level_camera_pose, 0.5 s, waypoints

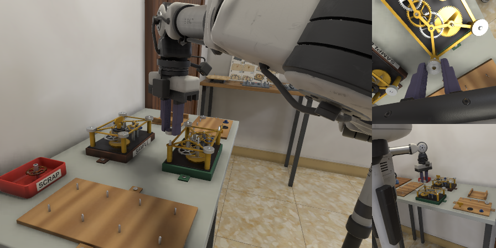R -24 185 502, -1 100 0, 74 0 -67, 24. Base. Camera 294, 2 33 94, 100 -6 0
R494546376499600500574500433024 B500500500

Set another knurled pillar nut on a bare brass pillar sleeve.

R494552376499600500574500433019
